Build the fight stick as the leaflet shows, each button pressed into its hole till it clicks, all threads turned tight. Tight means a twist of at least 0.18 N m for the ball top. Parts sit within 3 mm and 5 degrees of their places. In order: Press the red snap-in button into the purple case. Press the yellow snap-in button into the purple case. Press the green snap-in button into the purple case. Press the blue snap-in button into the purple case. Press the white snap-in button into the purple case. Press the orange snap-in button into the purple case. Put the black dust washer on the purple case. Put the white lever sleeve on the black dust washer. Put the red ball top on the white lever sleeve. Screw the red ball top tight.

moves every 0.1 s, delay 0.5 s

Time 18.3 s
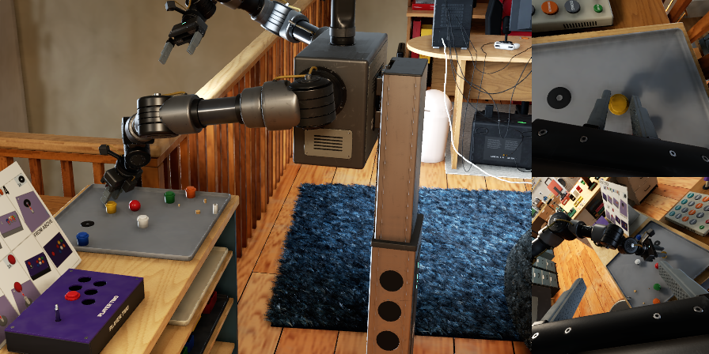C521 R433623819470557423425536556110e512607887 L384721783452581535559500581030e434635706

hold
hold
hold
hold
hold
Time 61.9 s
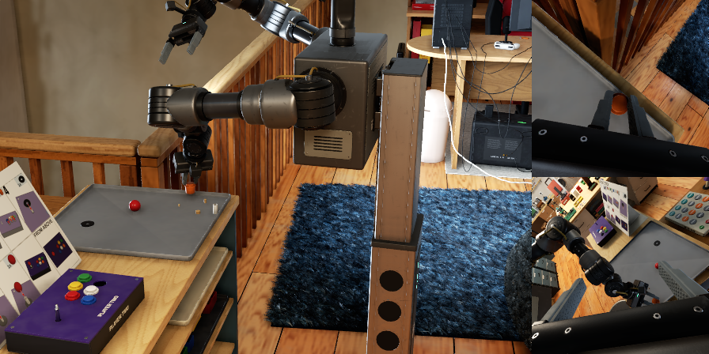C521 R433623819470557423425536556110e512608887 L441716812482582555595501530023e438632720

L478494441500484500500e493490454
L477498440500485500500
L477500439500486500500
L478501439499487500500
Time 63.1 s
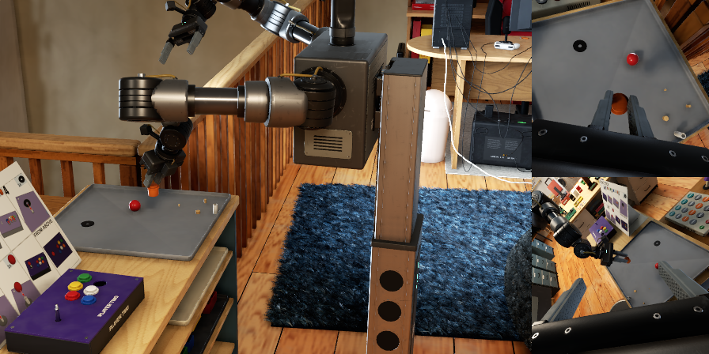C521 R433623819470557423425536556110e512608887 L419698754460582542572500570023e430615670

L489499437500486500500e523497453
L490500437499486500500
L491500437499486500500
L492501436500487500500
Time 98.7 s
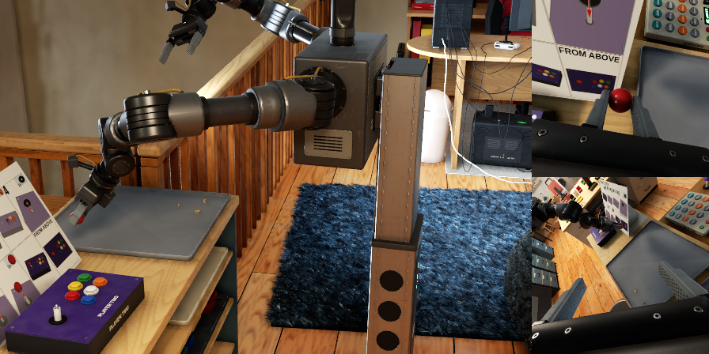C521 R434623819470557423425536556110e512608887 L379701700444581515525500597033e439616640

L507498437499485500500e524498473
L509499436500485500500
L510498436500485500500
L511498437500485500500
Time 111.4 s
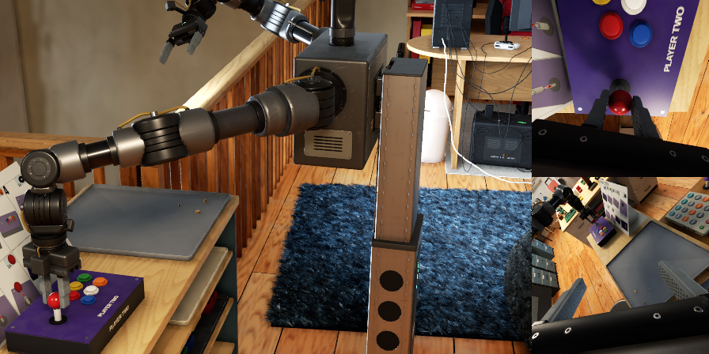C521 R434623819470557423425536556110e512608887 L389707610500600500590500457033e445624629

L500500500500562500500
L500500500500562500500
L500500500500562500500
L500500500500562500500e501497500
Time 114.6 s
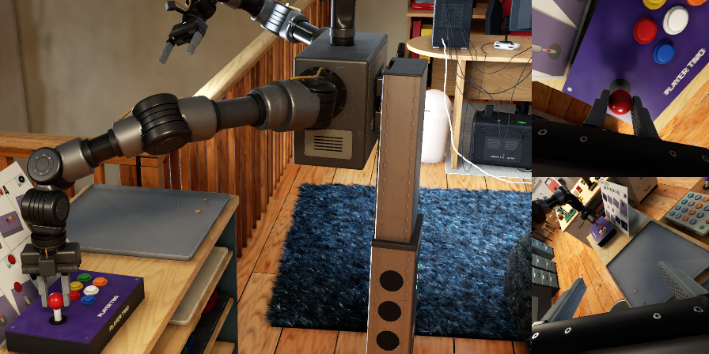C521 R434623819470557423425536556110e512608887 L389707610500600500600500505033e446615628

hold
L500500500500488500500
L500500500500466500500
L501500500500448500500
L501500500500440500500
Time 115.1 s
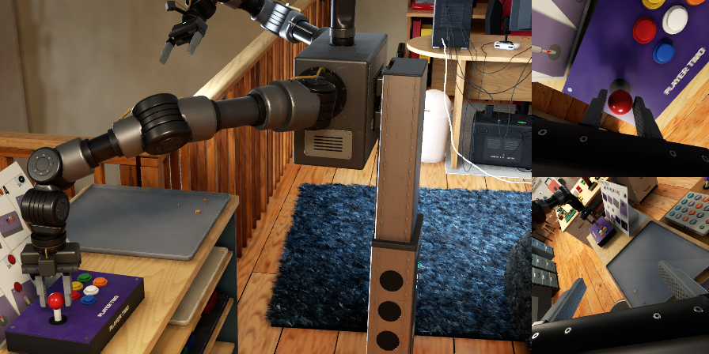C521 R434623819470557423425536556110e512608887 L389708610500600500600500505044e446615628

L500500499500439500500
L500499500500438500500
L500499500500439500500
L500500500500439500500
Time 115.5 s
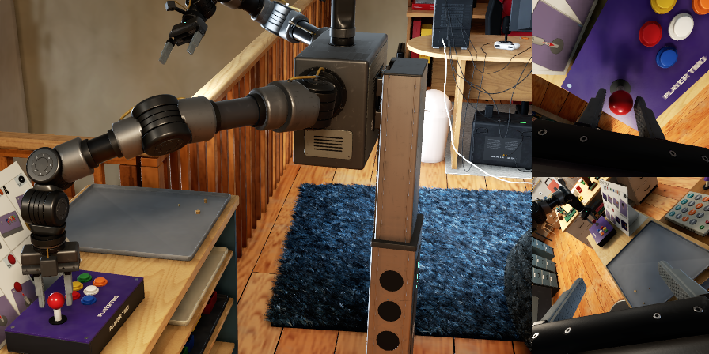C521 R434623819470557423425536556110e512608887 L389708610500600500598500522044e446616628

L500500500500439500500
L501500501500439500500e499504500
L501500500500439500500e500500498
L500500500500439500500e500498499
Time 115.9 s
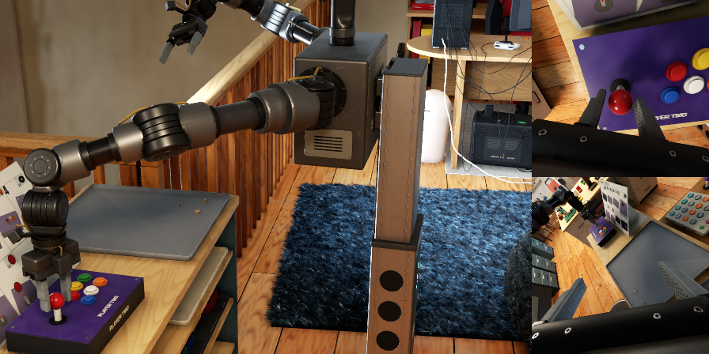C521 R434623819470557423425536556110e512608887 L389708610500600500551500586044e446620628

L500500500500439500500
L500499501500439500500e499500500
L500500500500439500500e500498499
L500500500500439500500
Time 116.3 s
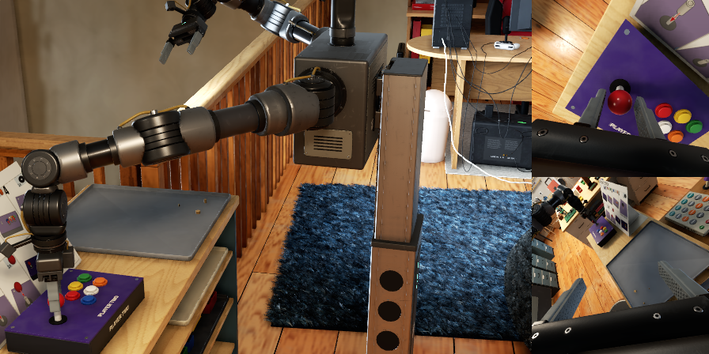C521 R433623819470557423425536556110e512607887 L389708610500600500472500596044e445623628

L500500500500438500500e499500501
L501500500500439500500
L500499500500439500500e500499501
L501500500501439500500
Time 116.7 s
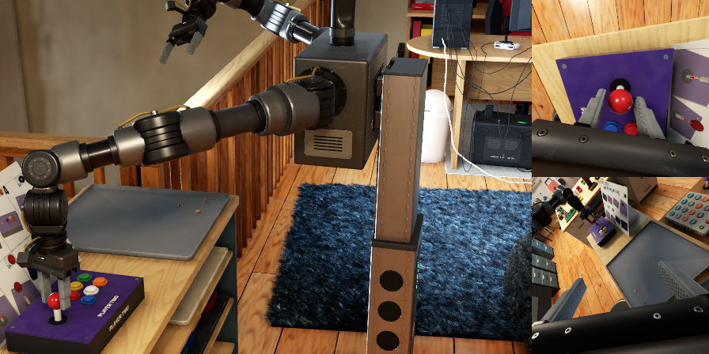C521 R434623819470557423425536556110e512607887 L389708610500600500411500546044e446623628

L500499500500439500500e500497501
L501500500500439500500
L500499501500439500500e500498500
L501500500501439500500e499499499
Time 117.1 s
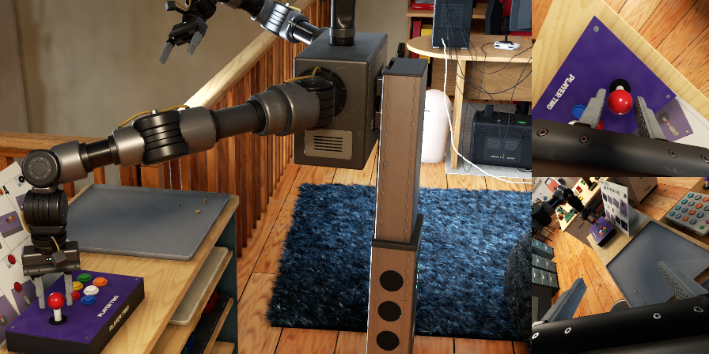C521 R434623819470557423425536556110e512608887 L389708610500600500406499467044e445623628

L500500500500439500500
L500500500500438500500e499501501
L500500500500439500500e501499500
L500499500500439501500
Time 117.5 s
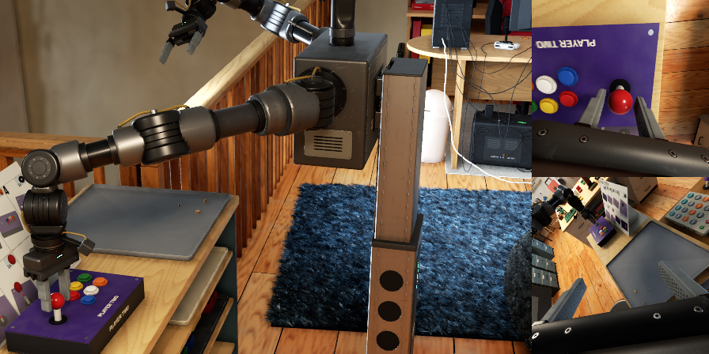C521 R433623819470557423425536556110e512608887 L389707610500600500459500409044e445623628

L501500500500451500500
L501500500500472500500
hold
hold
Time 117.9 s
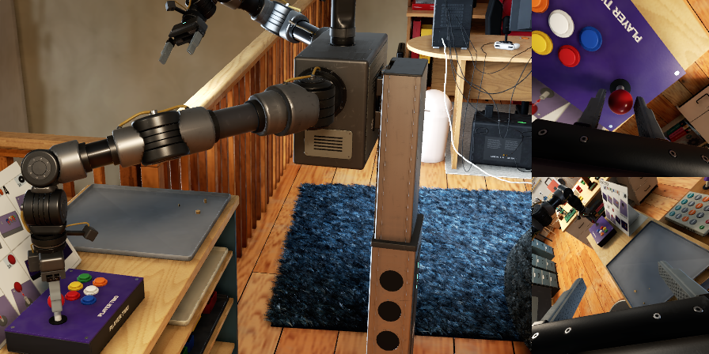C521 R434623819470557423425536556110e512608887 L389708610500600500539500408044e445623629

L500500500500500500460
L500500500500500500460
L500500500500500500460
L500500500500500500463
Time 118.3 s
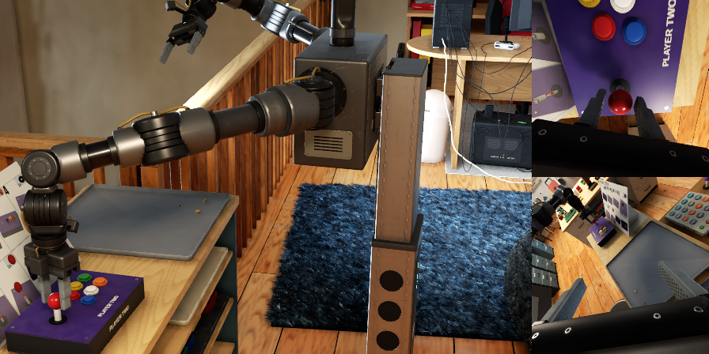C521 R434623819470557423425536556110e512608887 L389707610500600500586500449044e445624629

L500500500
hold
L500500500500513500500
L500500500500535500500
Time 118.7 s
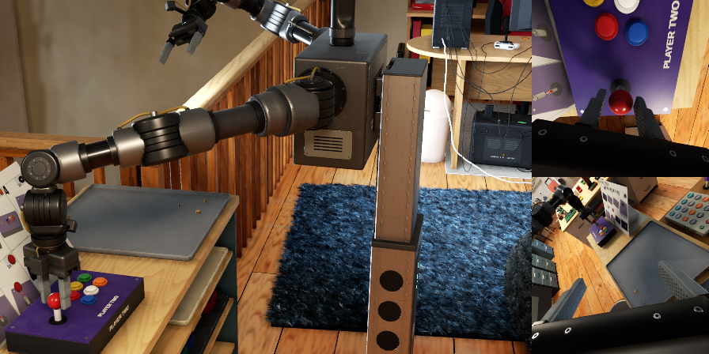C521 R434623819470557423425536556110e512608887 L389708610500600500587500450037e445624629

L500500500500553500500
L500500500500560500500
L500500500500562500500
L500500500500562500500e502490497
L500500500500562500500
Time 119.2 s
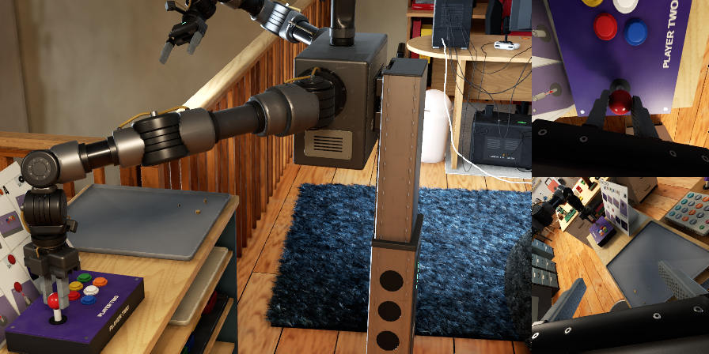C521 R434623819470557423425536556110e511608887 L389708610500600500584500446033e445624629

L500500500500561500500e501495499
L500500500500562500500
L500500500500562500500e500501500
L500500501500562500500
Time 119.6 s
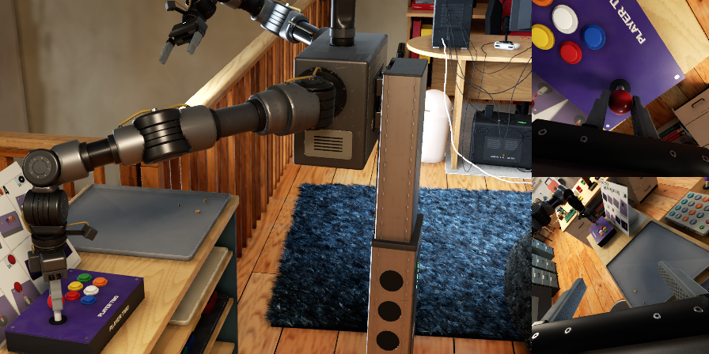C521 R434623819470557423425536556110e512608887 L389708610500600500526500403033e446621628

L500500501500562500500e499503501
L500500501500562500500
L500500501500562500500e499502501
L500500501499562500500
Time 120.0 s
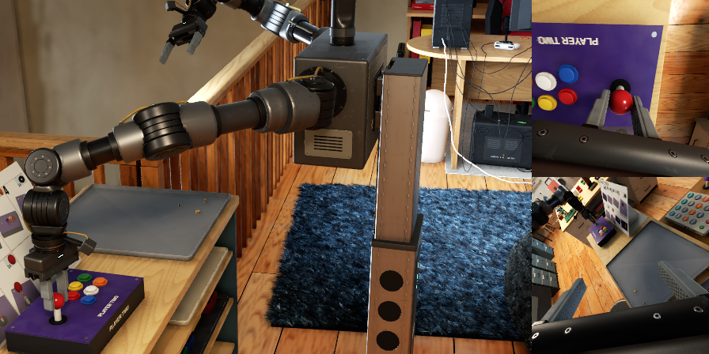C521 R434623819470557423425536556110e512608887 L389708610500600500446500416033e446619627

L500500501499562500500e500501500
L500500500500562500500
L500500500500562500500e500502501
L500500500500562500500
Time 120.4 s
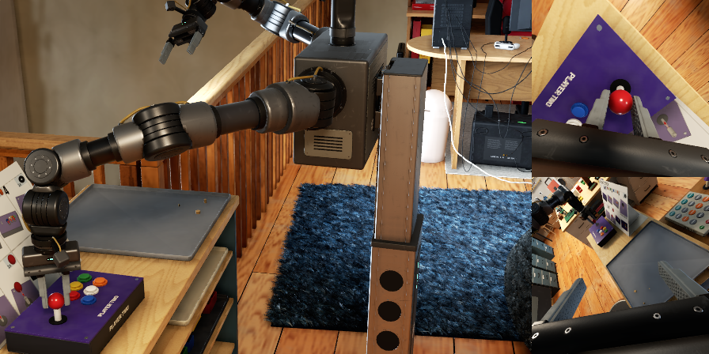C521 R433623818470557423425536556110e512608887 L389708610500600500402500483033e446619627

L500500500500562500500e499502501
L500500500500562500500e499502501
L500500500500562500500
L500500500500563500500e499500500
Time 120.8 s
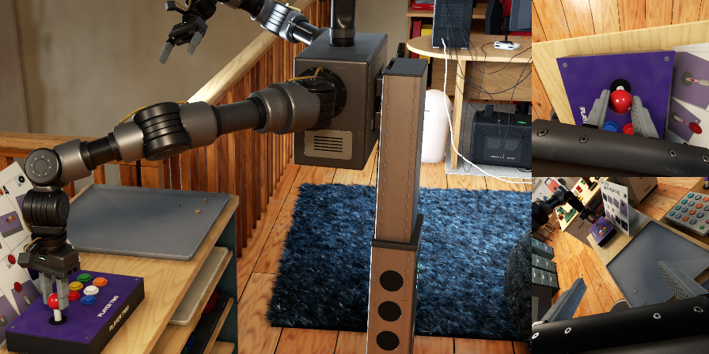C521 R434623818470557423425536556110e511608887 L389708610500600500420500561033e446619627

L500500500500562500500e499501500
L500500500500562500500e499502500
L500500500500562500500
L500500500500562500500
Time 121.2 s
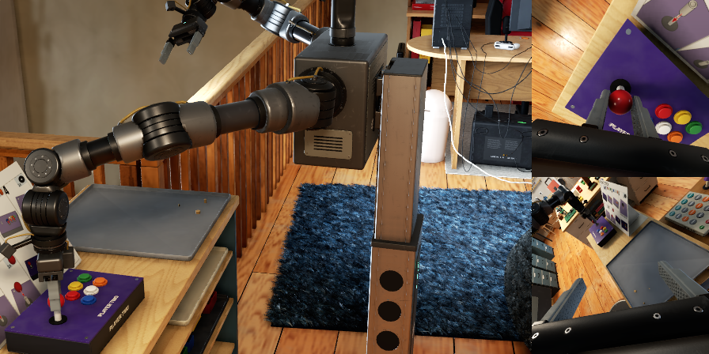C521 R434623819470557423425536556110e512608887 L389708610500600500491500600033e446619628

L500500500500562500500
L500500500500549500500
L500500500500527500500
hold
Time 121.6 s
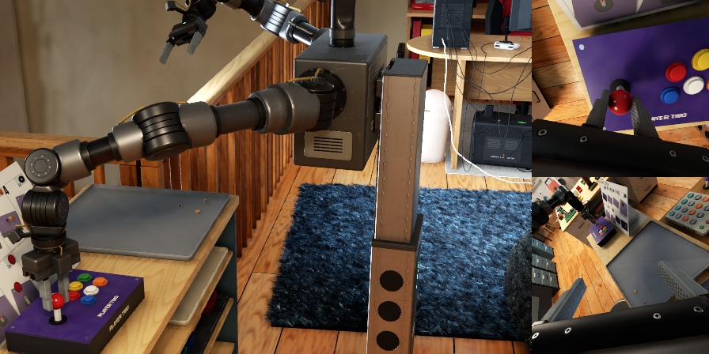C521 R434623819470557423425536556110e511608887 L389708610500600500567500574033e446619628

hold
hold
L500500500500500500512
hold
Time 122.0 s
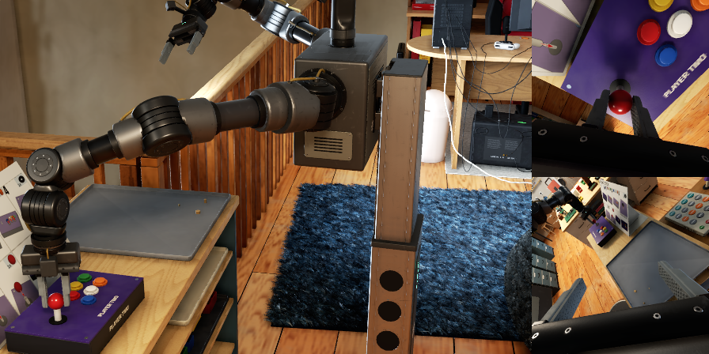C521 R434623819470557423425536556110e511608887 L389708610500600500600500505033e446616628

hold
hold
L500500500500489500500
L500500500500468500500
L501500500500451500500
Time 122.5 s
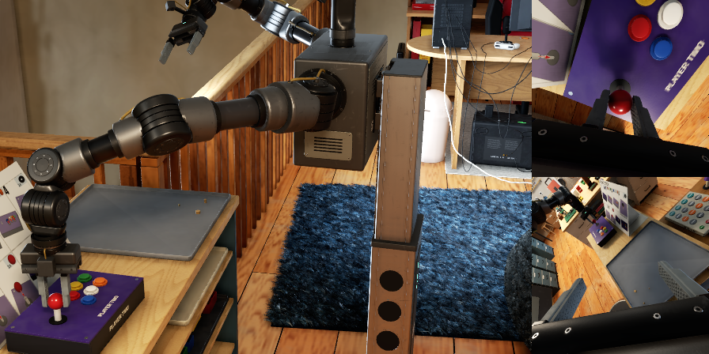C521 R434623819470557423425536556110e511608887 L389708610500600500600500497033e446616627

L501500500500443500500
L500500500500443500500
L500500500500442500500
L500500500500442500500
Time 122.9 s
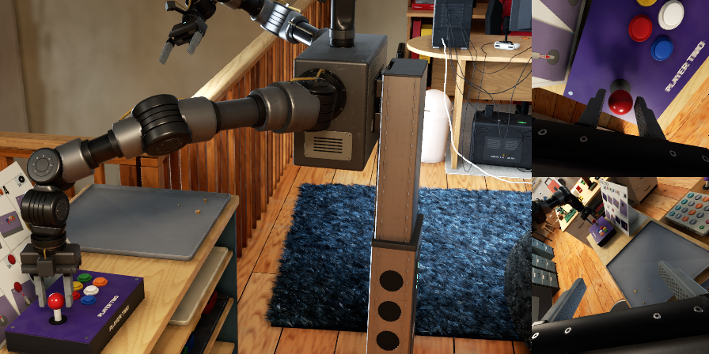C521 R433623819470557423425536556110e511608887 L389708610500600500600500501045e446616628

L500500500500442500500
L500500500500442500500
L500500500500442500500
L500500500500443500500e499501501
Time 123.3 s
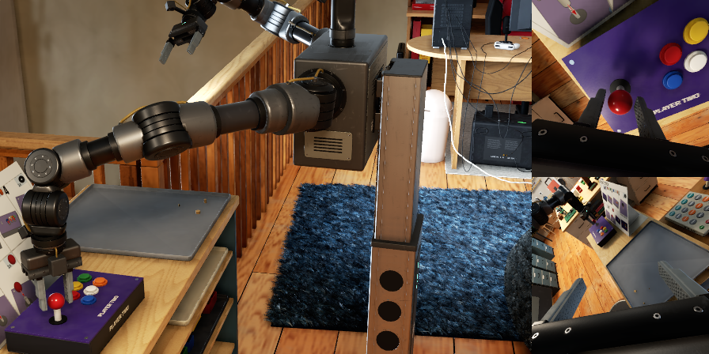C521 R434623819470557423425536556110e511608887 L389708610500600500576500565045e446619627

L501500500500443500500
L500499501500443500500e500497499
L501500500500442500500
L500499500500442500500e499499500
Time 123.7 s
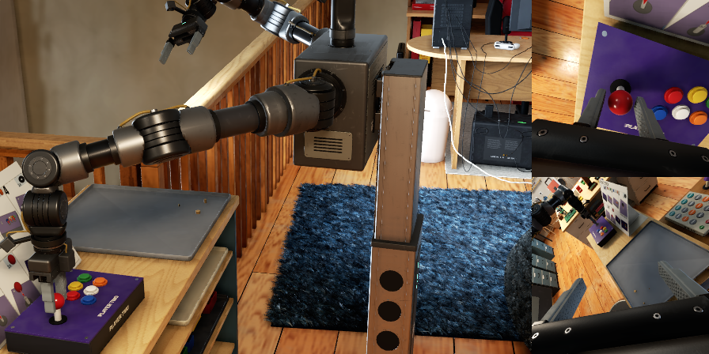C521 R434623819470557423425536556110e511608887 L389708610500600500509500600045e446623628

L500500500500442500500e501499500
L500500500500442500500e500498500
L500500500500442500500e500499500
L500499500500442500500
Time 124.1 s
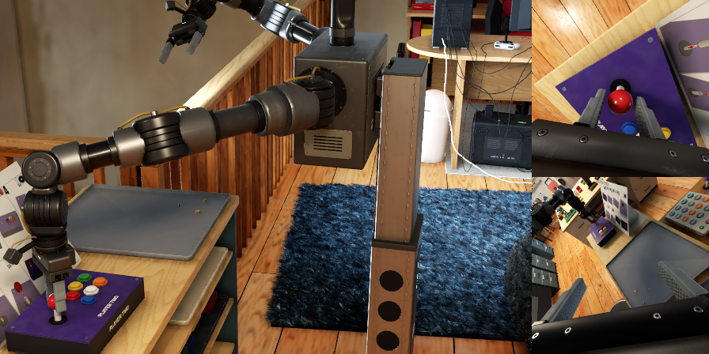C521 R433623819470557423425536556110e512608887 L389708610500600500437500578045e446623628

L500500500500442500500e499501501
L501500501500443500500e500500499
L501500500500443500500e500498498
L501499500501442500500
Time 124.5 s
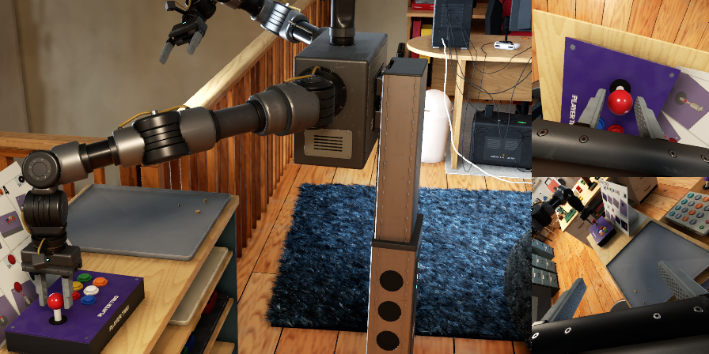C521 R433623819470557423425536556110e512608887 L389708610500600500401500512045e446623628

L500500500501442500500e500499501
L500500500500442500500
L500500500500443500500e501500500
L501500500500442500500e500501499
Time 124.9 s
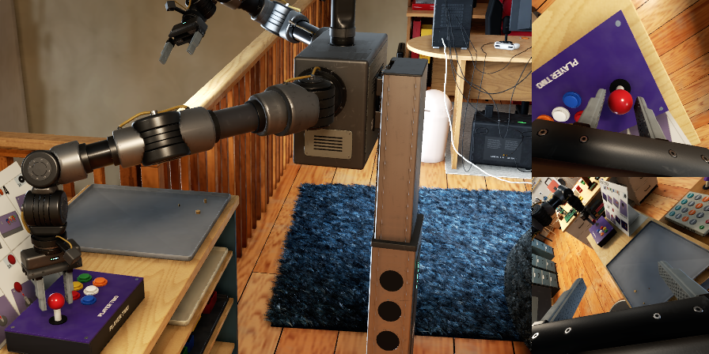C521 R433623819470557423425536556110e512608887 L389708610500600500420500440045e445623628

L500500500500442500500e501497500
L500500500500442500500
L500499500500442500500
L501499500500454500500e499501500
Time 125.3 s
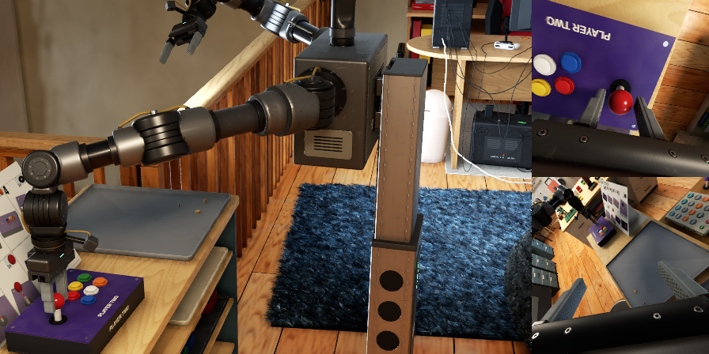C521 R434623819470557423425536556110e512608887 L389708610500600500485500401045e445623629

L500500500500474500500
hold
hold
L500500500500500500460
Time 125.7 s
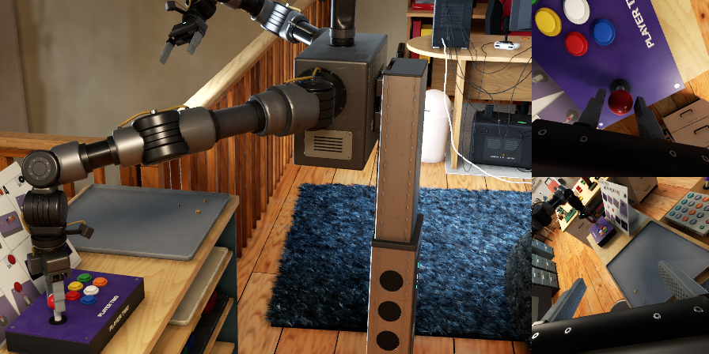C521 R434623819470557423425536556110e511608887 L389708610500600500559500419045e445623629

L500500500500500500460
L500500501500500500460
L500499500500500500460
L500499501500500501490
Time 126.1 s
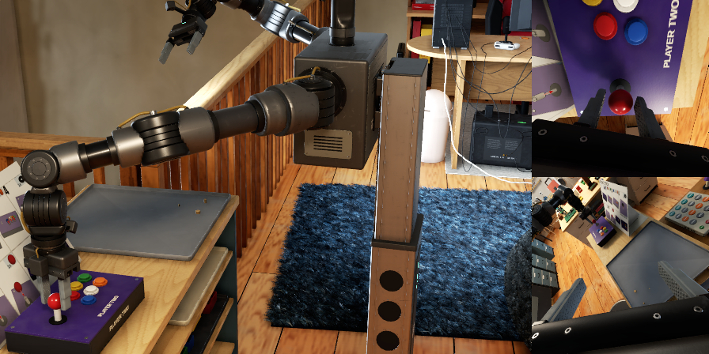C521 R434623819470557423425536556110e512608887 L389708610500600500586500450045e445623629

L500499500500500501490
L500499501500513500490
L500499500501535500500
L500499501501553500500
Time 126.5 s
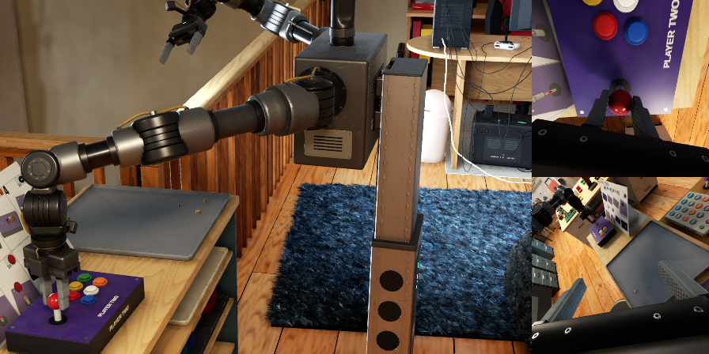C521 R433623819470557423425536556110e512608887 L389708610500600500587500450033e445624629

L500499501500560500500
L500500500500562500500
L500500500500561500500
L501500500500561500500
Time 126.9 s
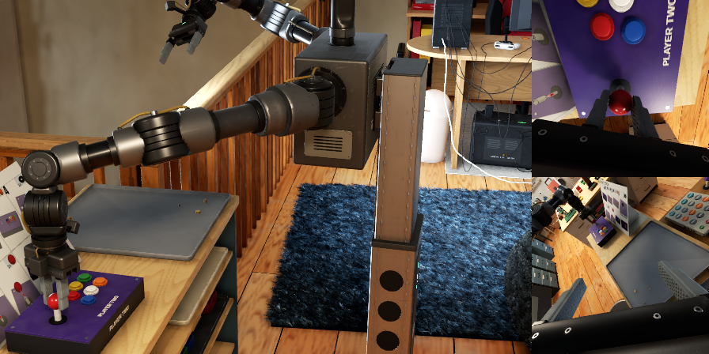C521 R434623819470557423425536556110e512608887 L389708610500600499581500441032e445623628

L500500500500562500500
L500500500500563500500e500499500
L500500500500562500500
L500500500500562500500e500503501
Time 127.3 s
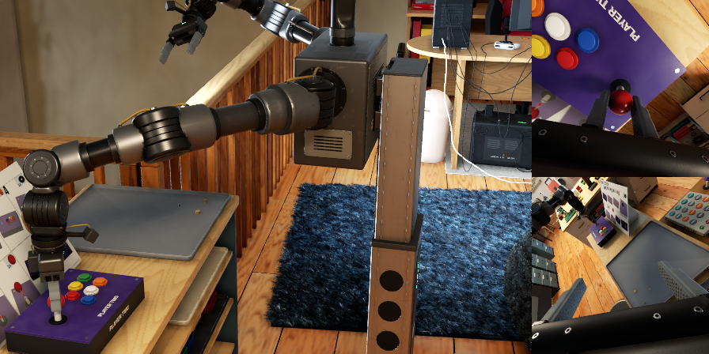C521 R434623819470557423425536556110e512608887 L389708610500600500515500401032e446621628

L500500500500562500500
L500500500500562500500e500501501
L500500500499562500500e500501500
L500500500499562500500
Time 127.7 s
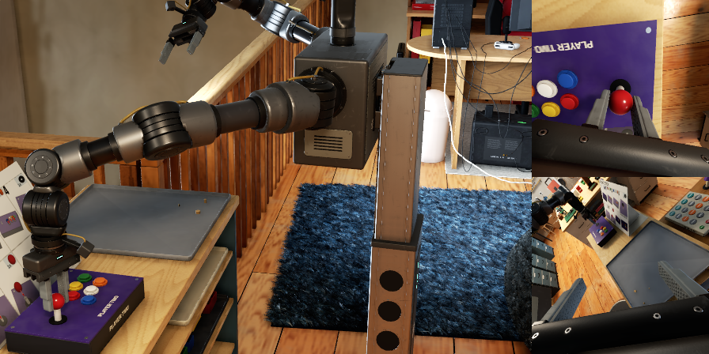C521 R434623819470557423425536556110e512608887 L389708610500600500437500422032e446619627

L500500500500562500500e499501501
L500500500500563500500e499502500
L500500500500562500500
L500500500500562500500e499501500
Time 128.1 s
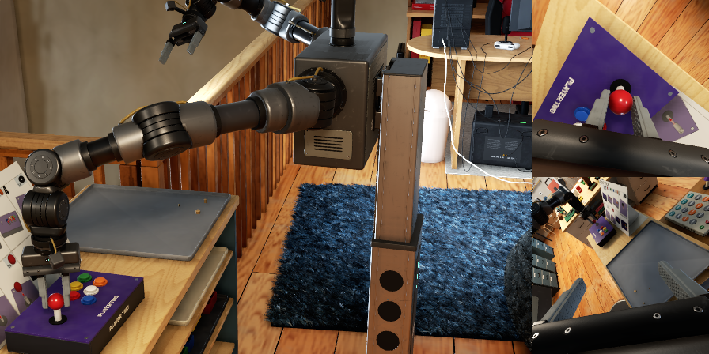C521 R434623819470557423425536556110e512608887 L389708610500600500400500493032e446619627

L500500500500562500500
L500500500500562500500e500500501
L500500500500562500500e499500500
L500500500500562500500e500502501
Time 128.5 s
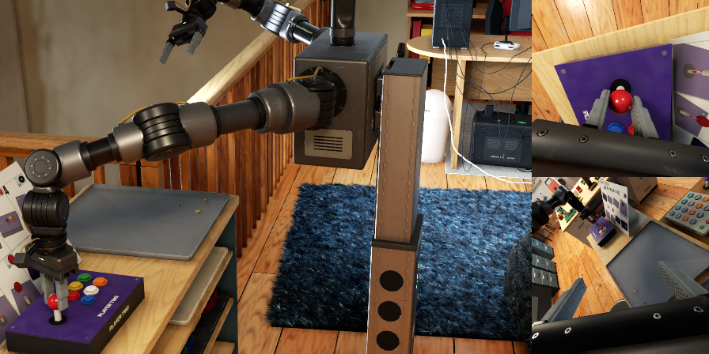C521 R434623819470557423425536556110e512608887 L389708610500600500428500569032e446620627

L500500500500562500500e499501500
L500500500500562500500
L500500500500562500500e500500500
L500500501500562500500
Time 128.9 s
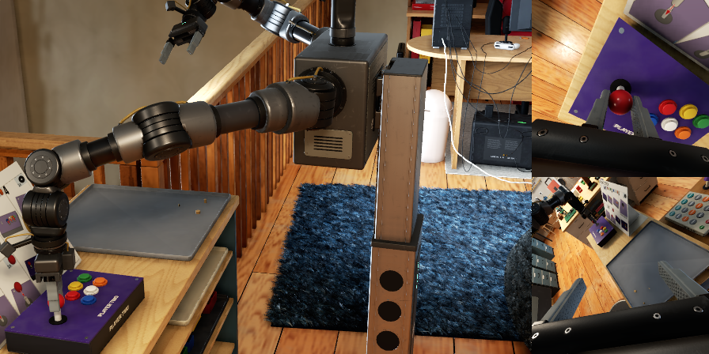C521 R434623819470557423425536556110e512608887 L389708610500600500502500600032e446619628

L500500501500562500500
L500500501500550500500
L500500501500528500500
hold
